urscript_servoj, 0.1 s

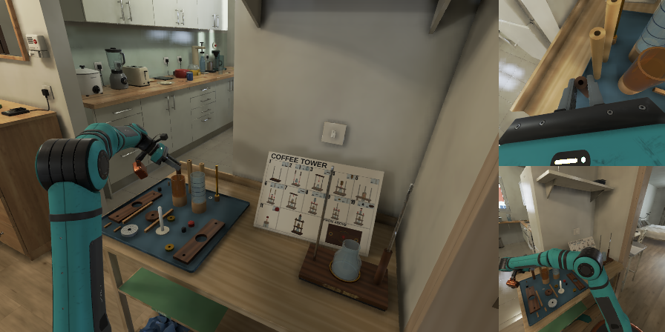R joints -10 20 87 -49 78 -77, 869 -20 125, 13 -73 -67, -98 -18 0, 21. Base. Camera -217 -338 676, 90 -1 -44, 1 -100 4
servoj([-0.1819, 0.3568, 1.5183, -0.8610, 1.3653, -1.3355])
rq_move(207)
set_base([0.000, 0.000, 0.0000])

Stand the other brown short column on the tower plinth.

servoj([-0.1813, 0.3391, 1.4790, -0.8527, 1.4015, -1.3790])
rq_move(229)
